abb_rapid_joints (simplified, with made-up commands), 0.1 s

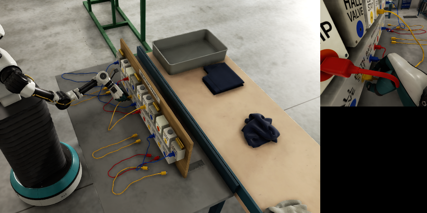R joints 34 2 68 -47 -80 123, 612 -384 70, 61 -22 -77, -33 -94 0, 16, tips 15 25 125, 15 68 125, 7 44 74, -10 40 66, -21 39 60. Torso joints 369. Base. Camera -224 -1583 1506, 48 50 -72, 75 -66 4
MoveAbsJ [34.4,1.9,67.6,-46.9,-79.8,122.5], v10, fine, tool0;
g_MoveTo 15.8;
Set_thumb [15.0,25.2,124.6];
Set_index [15.1,68.3,125.3];
Set_middle [6.5,43.7,73.7];
Set_ring [-10.0,40.2,66.1];
Set_little [-21.0,39.0,59.9];
Set_torso [369.4];
Set_base [0.0,0.0,0.0];

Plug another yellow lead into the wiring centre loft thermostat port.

MoveAbsJ [30.4,1.6,76.5,-46.4,-82.9,118.6], v400, fine, tool0;
g_MoveTo 15.5;
Set_thumb [15.2,25.0,124.6];
Set_index [14.4,68.6,125.3];
Set_middle [6.5,43.9,73.1];
Set_ring [-10.1,40.2,65.7];
Set_little [-20.9,39.1,59.3];
Set_base [0.1,0.0,0.0];
